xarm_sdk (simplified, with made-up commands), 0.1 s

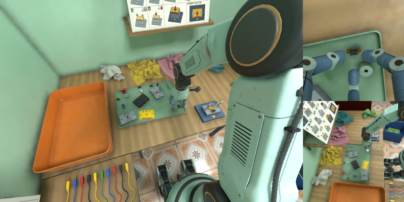R 400 -27 41, -2 -8 -100, -79 61 -4, 30, tips 0 -23 147, 20 12 147, -20 12 147. Base. Camera 47 197 633, 55 -10 -83, -18 -98 0
arm.set_servo_cartesian([399.5, -26.8, 41.3, -178.0, -4.5, -127.8])
arm.set_gripper_position(177)
arm.move_thumb(0.0, -22.5, 146.6)
arm.move_index(19.9, 11.7, 146.8)
arm.move_middle(-19.6, 11.7, 147.0)
base.move(0.0, 0.0, 0.0)

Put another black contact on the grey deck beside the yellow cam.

arm.set_servo_cartesian([399.4, -24.2, 25.5, -177.9, -4.5, -127.0])
arm.set_gripper_position(179)
arm.move_thumb(0.0, -22.6, 146.6)
arm.move_index(20.1, 11.7, 146.8)
arm.move_middle(-19.5, 11.7, 147.0)
base.move(-0.1, -0.2, 0.0)
